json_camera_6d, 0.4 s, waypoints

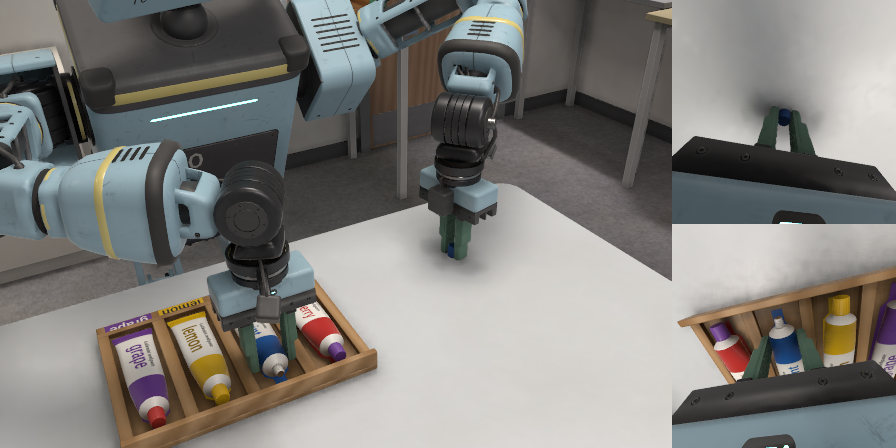R -79 157 762, 5 86 51, -90 26 -35, 36. L 181 36 971, 5 86 52, 61 39 -69, 16. Base. Camera 553, -5 -86 -51
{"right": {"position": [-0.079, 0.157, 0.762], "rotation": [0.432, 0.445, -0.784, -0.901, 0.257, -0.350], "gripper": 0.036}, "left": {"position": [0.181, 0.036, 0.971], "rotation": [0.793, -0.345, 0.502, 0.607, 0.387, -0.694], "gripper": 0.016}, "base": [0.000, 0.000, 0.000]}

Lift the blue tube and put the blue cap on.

{"right": {"position": [-0.073, 0.127, 0.748], "rotation": [0.424, 0.448, -0.787, -0.905, 0.250, -0.345], "gripper": 0.030}, "left": {"position": [0.181, 0.036, 0.970], "rotation": [0.794, -0.337, 0.506, 0.606, 0.383, -0.697], "gripper": 0.010}, "base": [0.000, 0.000, 0.000]}
